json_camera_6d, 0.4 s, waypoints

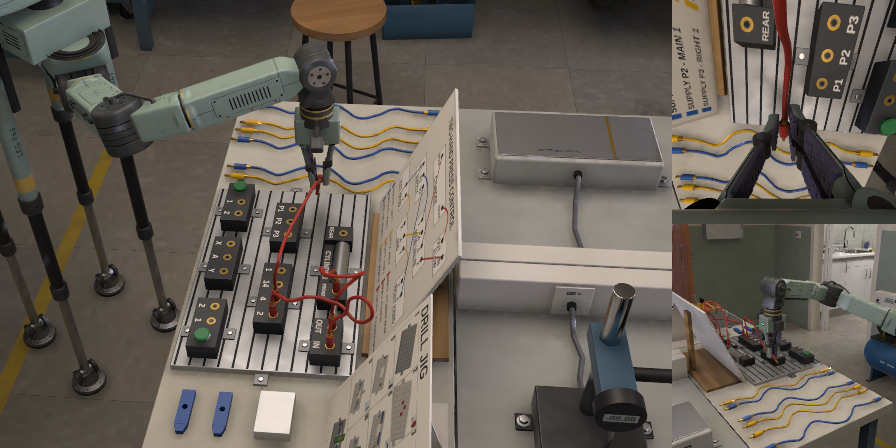R -32 -94 1728, 2 76 65, -100 1 2, 12. Base. Camera 1199, -2 -73 -68
{"arm": {"position": [-0.032, -0.094, 1.728], "rotation": [-0.004, 0.652, -0.758, -1.000, 0.013, 0.016], "gripper": 0.012}, "base": [0.000, 0.000, 0.000]}

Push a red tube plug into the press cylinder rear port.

{"arm": {"position": [-0.056, -0.089, 1.675], "rotation": [0.493, 0.361, -0.791, -0.854, 0.373, -0.362], "gripper": 0.000}, "base": [0.000, 0.000, 0.000]}
